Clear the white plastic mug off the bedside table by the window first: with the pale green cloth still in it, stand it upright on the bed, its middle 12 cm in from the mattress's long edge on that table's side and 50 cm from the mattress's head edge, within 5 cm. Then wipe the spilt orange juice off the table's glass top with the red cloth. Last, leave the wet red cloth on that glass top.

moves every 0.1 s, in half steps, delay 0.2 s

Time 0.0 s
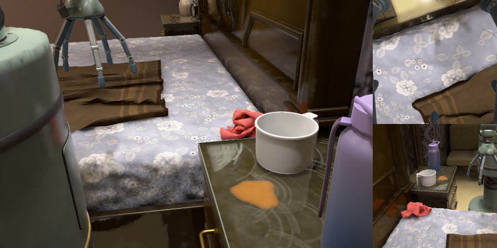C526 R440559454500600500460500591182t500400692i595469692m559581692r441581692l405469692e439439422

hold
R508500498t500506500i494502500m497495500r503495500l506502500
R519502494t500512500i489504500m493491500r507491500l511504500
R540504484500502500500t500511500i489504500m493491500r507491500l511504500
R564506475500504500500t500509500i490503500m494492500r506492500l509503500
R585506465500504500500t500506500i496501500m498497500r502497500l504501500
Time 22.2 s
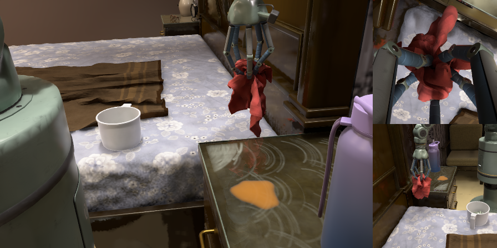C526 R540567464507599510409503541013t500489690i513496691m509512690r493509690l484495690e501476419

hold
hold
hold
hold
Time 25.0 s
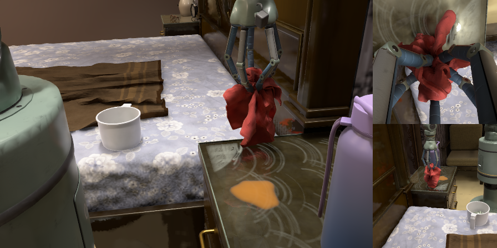C526 R536563424505600504447499585012t500489690i512496690m508511690r493509690l485495690e503452394

R491546414497530505500
R491558420497526505500
R492564426499524504500
R493568430498522502500
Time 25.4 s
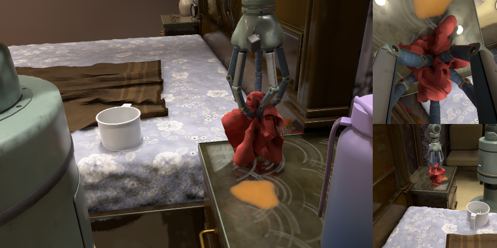C526 R534571405503600501468500595012t500489690i512496690m508511690r493509690l485495690e507452382

R495568434498520502500
R492566438498518502500
R496558450500514500500
R495546466498510500500
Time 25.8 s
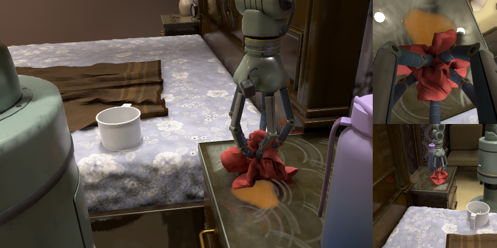C526 R532586390500600500483500598012t500489690i512496690m508511690r493509690l485495690e513460375

R497536482500504500500
R497528493
R499520494
R502512498
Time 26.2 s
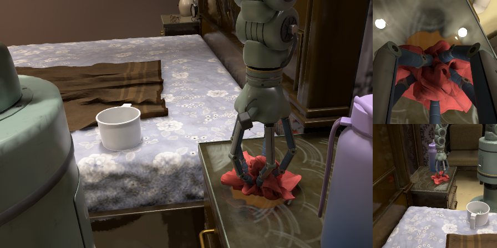C526 R531595384500600500488500599012t500489690i512496690m508511690r493509690l485495690e517467371

hold
hold
hold
R492506502
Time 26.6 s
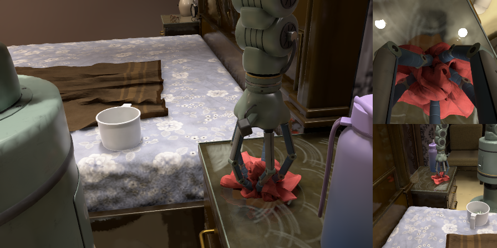C526 R531597383500600500488500599012t500489690i512496690m508511690r493509690l485495689e517469371

R483506497
R487506476
R498504458
R519504464
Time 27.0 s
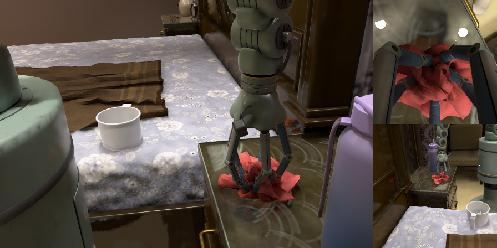C526 R529597383501600501488500599012t500489690i512496690m508511690r493509690l485495689e516469372

R536506485
R542504518
R538504550
R509506566
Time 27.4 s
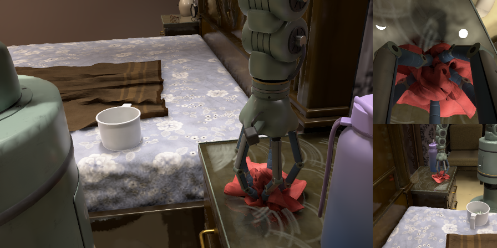C526 R532597377500600501488499599012t500489690i512496690m508511690r493509690l485495689e519469365

R478504563
R449506542
R435504513
R442504475
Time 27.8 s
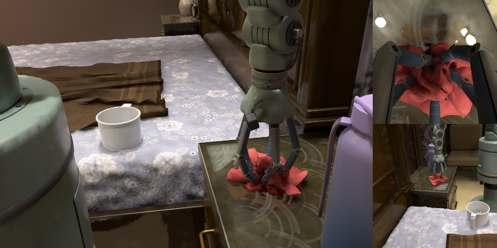C526 R534597389501600500488500599012t500489690i512496690m508511690r493509690l485495689e518471374

R458504449
R483504432
R504504428
R530504433
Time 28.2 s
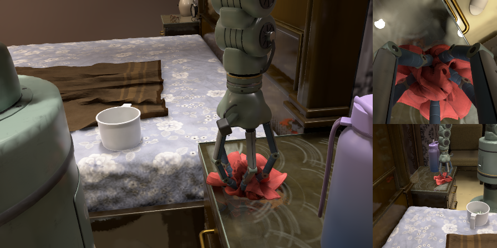C526 R523597383501600501488500599012t500489690i512496690m508511690r493509690l485495689e513468375

R549504446
R562504474
R570504505
R560504535
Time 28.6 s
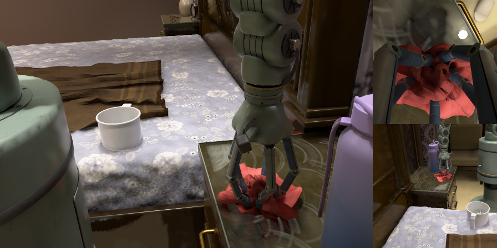C526 R530597371500600501488499599012t500489690i512496690m508511690r493509690l485495689e518468362

R548504558
R526504572
R505504577
R482504573
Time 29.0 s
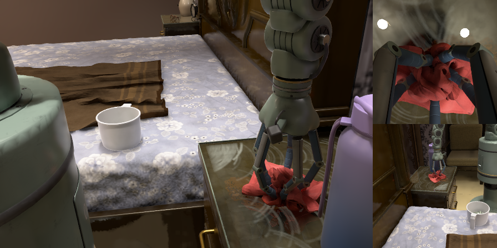C526 R542597379500600500488500599012t500489690i512496690m508511690r493509690l485495689e523471364

R460504565
R440504546
R427504524
R428504496
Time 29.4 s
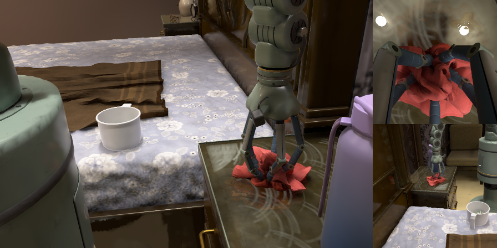C526 R537597393501600500488500599012t500489690i512496690m508511690r493509690l485495689e519472377

R433504470
R451504446
R472504430
R493504424
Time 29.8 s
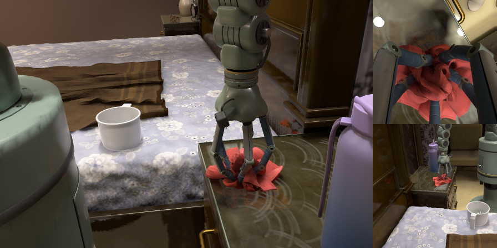C526 R523597390501600500488500599012t500489690i512496690m508511690r493509690l485495689e511469380

R512504424
R532504433
R548504444
R563504467
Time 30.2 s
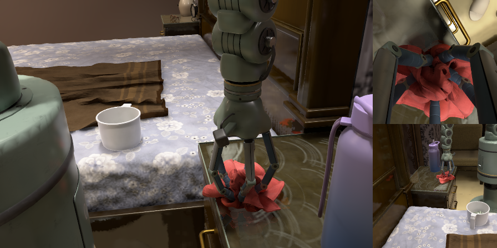C526 R522597375501600501488499599012t500489690i512496690m508511690r493509690l485495689e514467369

R569504491
R573504520
R563504541
R560504556
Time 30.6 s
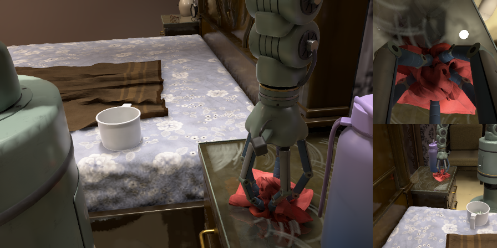C526 R535597370499600501488499599012t500489690i512496690m508511690r493509690l485495689e521469358

R557504560
R555504561
R555502561
R553504561
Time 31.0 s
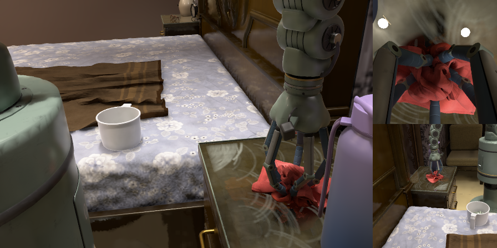C526 R547597381499600500488500599012t500489690i512496690m508511690r493509690l485495689e524473365

R548504558
R540504549
R527502533
R514502520
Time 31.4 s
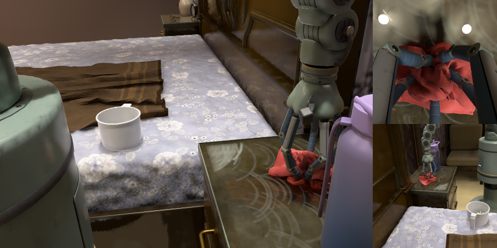C526 R558597392499600500488500599012t500489690i512496690m508511690r493509690l485495689e526479377

R503504507
hold
R500504502
Rt500508495i480507489m489485491r513482489l516505493
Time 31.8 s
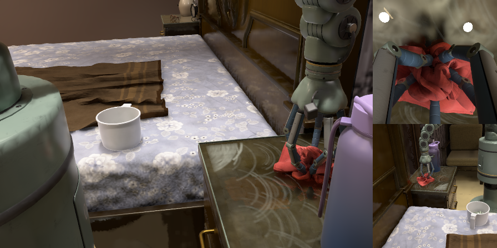C526 R561597396500600500488500599012t500489690i512496690m508511690r493509690l485495689e526482381

Rt500486501i511496501m507510501r493509501l486496502
Rt500486501
Rt500484502i513496501m508511501r492510501l486495502
Rt500483501i513496501m508512501r492511501l486495501
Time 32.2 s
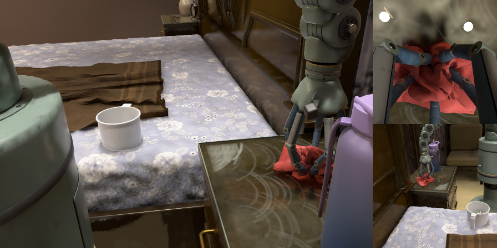C526 R561597396500600500488500599016t500486690i514496690m509513690r492511690l482494690e526482380

Rt500483501i513496501m509512501r492511501l486495501
Rt500483500i514496501m509512501r491512501l486496500
Rt500489500i514496500m509512501r491512501l490497500
Ri512496500m507510500r491512500
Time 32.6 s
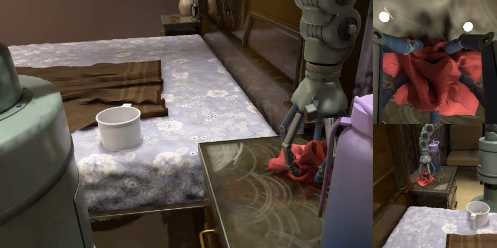C526 R561598396500600500488500599058t500460692i533489692m520528691r481526691l462488692e526482381

hold
hold
hold
hold
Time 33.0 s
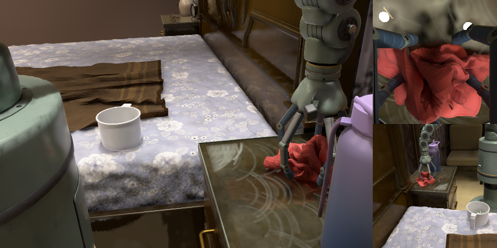C526 R561597396500600500488500599082t500452692i546485692m527538691r472538692l454485692e526482381

hold
R500490500t500495500i504499500m504506501r497504500l495498500
R500478500t500489500i510497500m509512500r493510500l490497500
R500460500t500486500i513496500m510514500r491512500l487496500
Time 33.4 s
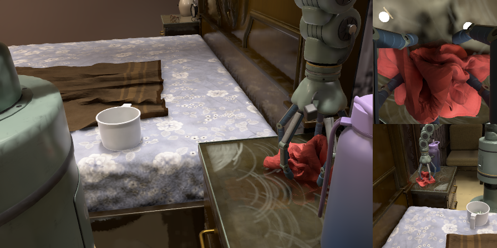C526 R561597396500600500488500599083t500452692i546485692m528538691r472539692l454485692e526482381

R500444500m506508500r494508500
R500432500
R498428500
R491426504m499499500
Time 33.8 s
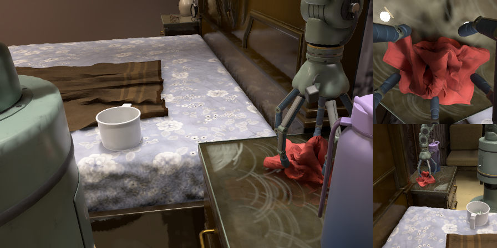C526 R560587396501600501488499599113t500438692i559481692m537551692r463550692l441481692e525475379

R483422507
R479428508
R482436510
R485456505498500502500
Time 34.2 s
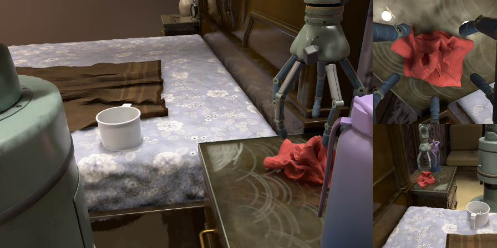C526 R558573397501600500488500599113t500437692i560481692m537551692r463551692l441481692e521462377

R490474502
R494488501
hold
hold
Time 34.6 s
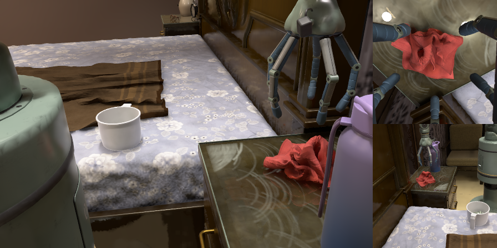C526 R555563398500600500488500599113t500437692i560481692m537551692r463551692l441481692e518454376

hold
hold
hold
hold
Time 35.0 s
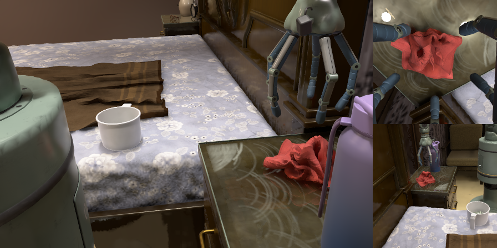C526 R555563398500600500488500599113t500437692i560481692m537551692r463551692l441481692e518454376

hold
hold
hold
hold
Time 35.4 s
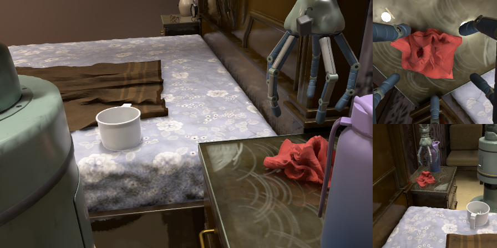C526 R555563398500600500488500599113t500437692i560481692m537551692r463551692l441481692e518454376

hold
hold
hold
hold
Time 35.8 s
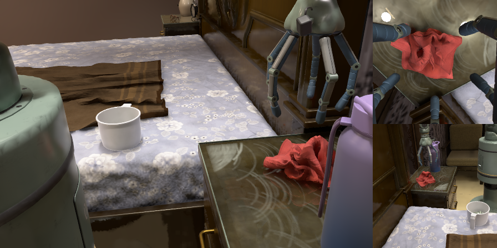C526 R555563398500600500488500599113t500437692i560481692m537551692r463551692l441481692e518454376

hold
hold
hold
hold
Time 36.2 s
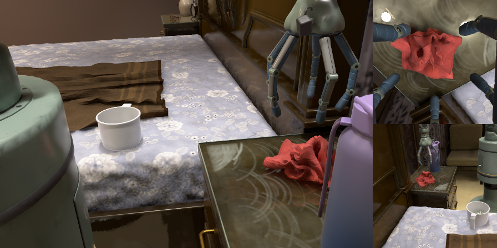C526 R555563398500600500488500599113t500437692i560481692m537551692r463551692l441481692e518454376

done
